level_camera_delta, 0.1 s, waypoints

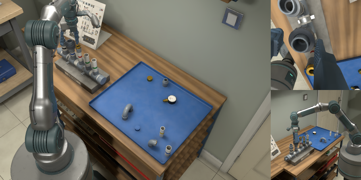R -325 989 1151, -1 100 0, 97 1 25, 66. Base. Camera 1209, 1 78 63, 100 -1 0

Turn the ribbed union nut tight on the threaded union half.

R498484506500476500500 B500501500
